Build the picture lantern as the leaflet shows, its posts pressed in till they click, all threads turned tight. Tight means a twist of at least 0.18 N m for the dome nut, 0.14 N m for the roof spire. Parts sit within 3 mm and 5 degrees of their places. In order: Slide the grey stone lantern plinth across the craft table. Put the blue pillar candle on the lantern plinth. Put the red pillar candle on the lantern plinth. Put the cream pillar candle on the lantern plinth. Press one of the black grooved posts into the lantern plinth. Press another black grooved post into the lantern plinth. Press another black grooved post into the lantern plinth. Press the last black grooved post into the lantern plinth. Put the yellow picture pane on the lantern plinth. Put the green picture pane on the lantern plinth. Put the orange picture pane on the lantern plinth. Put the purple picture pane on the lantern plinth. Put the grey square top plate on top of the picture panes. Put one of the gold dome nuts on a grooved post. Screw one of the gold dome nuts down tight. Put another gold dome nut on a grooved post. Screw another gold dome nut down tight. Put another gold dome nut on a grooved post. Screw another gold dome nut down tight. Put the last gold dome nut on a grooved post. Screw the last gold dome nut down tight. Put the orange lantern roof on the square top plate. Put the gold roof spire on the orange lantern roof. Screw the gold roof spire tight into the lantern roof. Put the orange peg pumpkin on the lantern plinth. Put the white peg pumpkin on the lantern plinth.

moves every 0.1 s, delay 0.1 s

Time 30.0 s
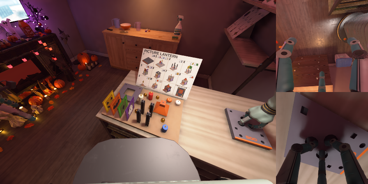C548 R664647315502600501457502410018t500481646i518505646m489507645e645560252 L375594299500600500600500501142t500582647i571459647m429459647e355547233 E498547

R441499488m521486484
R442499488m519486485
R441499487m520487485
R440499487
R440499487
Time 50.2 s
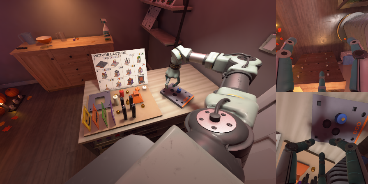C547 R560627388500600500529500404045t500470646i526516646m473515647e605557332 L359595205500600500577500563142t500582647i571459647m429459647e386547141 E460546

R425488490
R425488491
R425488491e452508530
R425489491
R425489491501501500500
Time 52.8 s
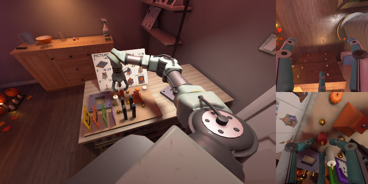C547 R473629380500600500527500404045t500470646i526516646m473515647e540570357 L360595205500600500577500563142t500582647i571459647m429459647e387547141 E460546

R502528500
R501519500t500504500m504498500
Rt500504500i496498500m504497500
Rt500504500i496498500m504497500
R501501499t500504500i496498500m504497500
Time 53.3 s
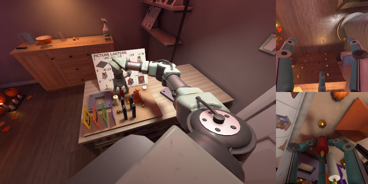C547 R473638380500600500526500404035t500475646i522513647m478513647e540576356 L360595205500600500577500563142t500582647i571459647m429459647e387547141 E460546

Rt500504500i496497500m505498500
Rt500499500i501500500m505498500
Rt500499500i501500500m505498500
Rt500505498i493496497m506497497
Rt500510497i487493495m509495495
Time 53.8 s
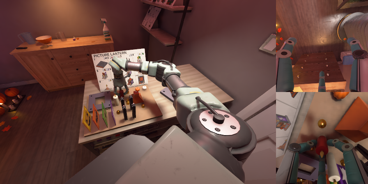C547 R473638380499600500526500404030t500476647i521512647m483510647e540576356 L360595205500600500577500563142t500582647i571459647m429459647e387547141 E460546

Rt500511496i486492494m509494494
hold
hold
hold
hold
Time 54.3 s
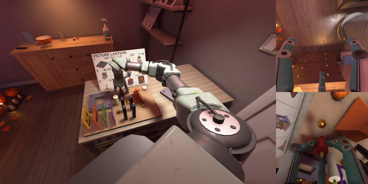C547 R473639380500600500526500404027t500478646i519512646m483510646e540576356 L360595205500600500577500563142t500582647i571459647m429459647e387547141 E460546

R503499500
hold
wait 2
Ri489491494
hold
hold
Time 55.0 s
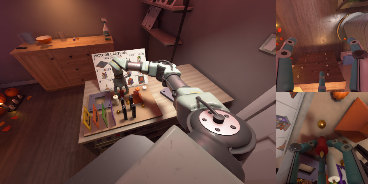C547 R474639380499600500527500404027t500478646i519512646m483510646e540576356 L360595205500600500577500563142t500582647i571459647m429459647e387547141 E460546

R501485500
R502470500
R503450500
R507437500500499500500
R518433500
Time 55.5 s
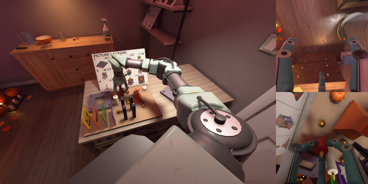C547 R474632380499600500526500404026t500478646i519511646m483509646e541573357 L360595205500600500577500563142t500582647i571459647m429459647e387547140 E460546

R531437500
R549454501
R563472501
R572492502
R575504502
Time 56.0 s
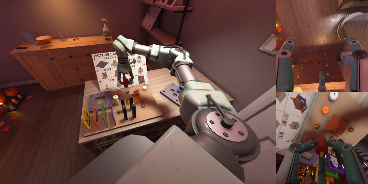C547 R486611381499600500527501404026t500478646i519511646m483509646e553560358 L360595205501600500577500563142t500582647i571459647m429459647e387547141 E460546

R575512502
R575514502
R575515501499499499500t500510496i490490494m508494496
R575515501
R575516501
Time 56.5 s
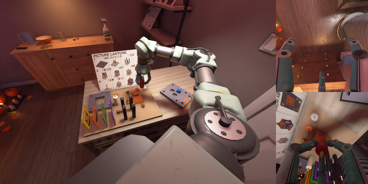C547 R514615381499600500527500404026t500478646i519511646m483509646e578560351 L360595205500600500577500563142t500582647i571459647m429459647e387547141 E460546

R575516502
R575515502
R575515502
R575515501501499500500
R575516501
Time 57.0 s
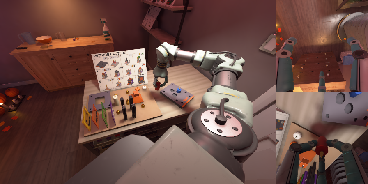C547 R543621382500600499528499404026t500478646i519511646m483509646e598559338 L360595205500600500577500563142t500582647i571459647m429459647e386547141 E460546

R575517501
R572519501
R560521501
R545521501
R527516500
